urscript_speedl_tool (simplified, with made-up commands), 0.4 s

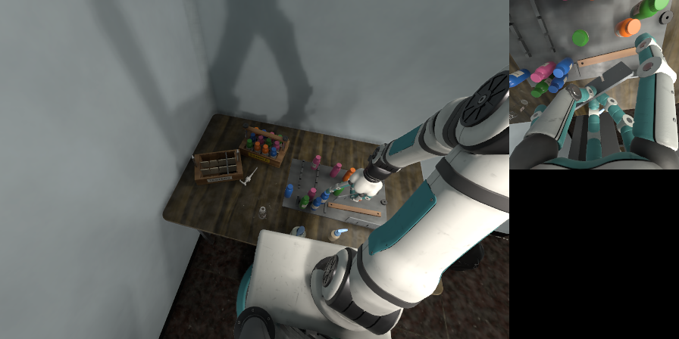R 388 740 336, 1 100 0, 19 0 -98, 2, tips 0 -7 146, 91 -29 145, 6 7 146, -6 7 147, -93 -30 143. Base. Camera 923, 0 86 52, 100 0 0

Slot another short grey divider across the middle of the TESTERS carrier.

speedl(in_tool([-0.200, -0.132, -0.033, 0.00, -0.01, -0.59]), a=5)
rq_move(255)
set_thumb([0.000, 0.000, 0.000])
set_index([0.000, 0.000, 0.000])
set_middle([0.000, 0.000, 0.000])
set_ring([-0.002, 0.005, 0.004])
set_little([0.000, 0.000, 0.000])
set_base([0.000, 0.000, 0.000])
